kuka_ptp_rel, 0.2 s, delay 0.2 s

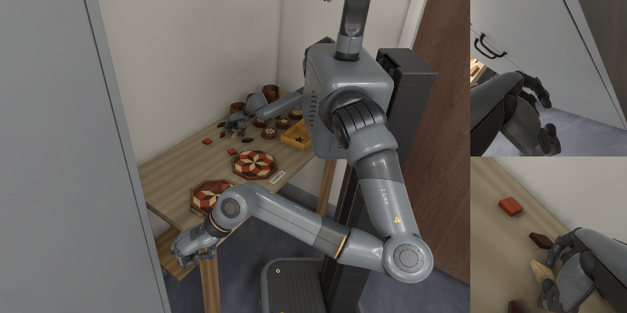R joints -38 51 -6 115 2 -45 69, 354 -473 9, 1 0 -100, 84 -54 1, 8, tips 17 28 108, 25 62 109, 6 44 71, -13 40 63. L joints -21 53 0 135 26 -70 42, 446 363 172, 0 1 -100, -98 -18 -1, 13, tips 17 -26 108, 26 -67 109, 6 -44 74, -13 -40 67. Torso joints 753. Base. Camera 331 872 868, 2 -80 -59, -100 -1 -1

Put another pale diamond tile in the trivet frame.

R: PTP_REL {A1 -0.46, A2 0.89, A3 0.30, A4 0.82, A5 0.44, A6 -0.32, A7 0.48}
R: GRIP(0.0)
R: SET_middle({middle_x 0.0, middle_y 0.0, middle_z -1.5})
R: SET_ring({ring_x 0.0, ring_y 0.5, ring_z -1.5})
L: PTP_REL {A1 0.01, A2 0.05, A3 0.11, A4 0.09, A5 0.11, A6 -0.11, A7 0.00}
L: GRIP(13.0)
SET_torso({t1 -0.8})
